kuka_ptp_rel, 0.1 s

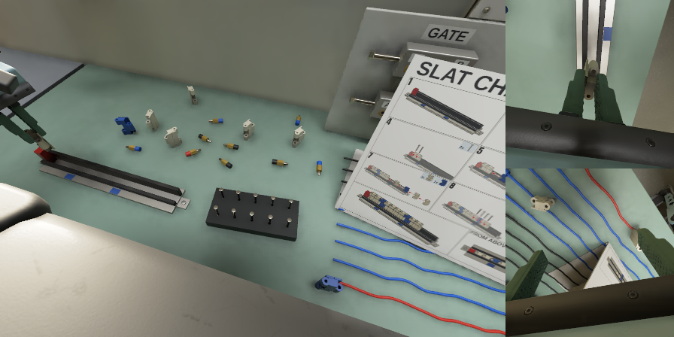R joints -7 79 59 107 88 -115 -51, 337 -574 156, 1 1 -100, -86 51 0, 110. L joints 93 98 -60 109 95 -94 91, 360 548 112, 0 0 -100, -98 20 0, 13. Torso joints 393. Base. Head 17 54. Camera 189 22 436, 56 17 -81, 30 -95 0

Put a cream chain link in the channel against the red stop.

R: PTP_REL {A1 0.00, A2 0.05, A3 -0.03, A4 0.01, A5 0.03, A6 0.02, A7 0.06}
L: PTP_REL {A1 -1.22, A2 -0.02, A3 -1.15, A4 0.02, A5 -0.50, A6 1.88, A7 1.62}
L: GRIP(0.0)
